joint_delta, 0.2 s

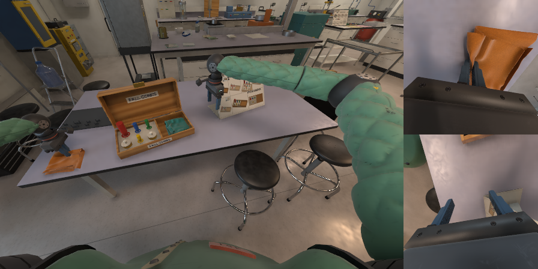R joints 88 33 -88 97 88 -91 -52, 801 -64 192, 0 0 -100, 89 45 0, 81. L joints 98 89 -118 98 88 -73 -67, 581 738 14, -6 -1 -100, -97 -24 6, 7. Torso joints 613. Base. Head 0 46. Camera 142 4 623, 69 0 -72, 0 -100 0

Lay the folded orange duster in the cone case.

L499501499500501501499501 B500500500
